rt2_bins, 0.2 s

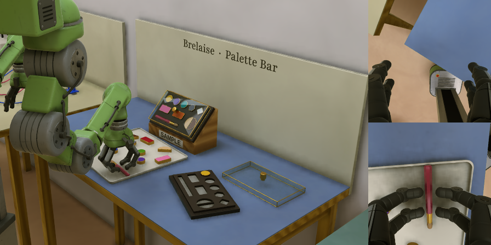R 417 -198 10, 0 0 -100, -77 64 0, 17, tips 19 -16 131, 18 17 130, -18 17 130, -18 -17 131. L 586 244 107, 0 0 -100, 0 -100 0, 126, tips 18 74 147, 18 -74 147, -18 -74 147, -18 74 147. Base. Camera -905 -784 772, 89 25 -38, 27 -96 1

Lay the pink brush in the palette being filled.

0 128 127 127 128 128 128 235 128 128 128 128 128 128 128 128 128 128 128 128 128 128 128 128 128 128 0 128 128 128 128 128 128 128 128 128 128 128 128 128 128 128
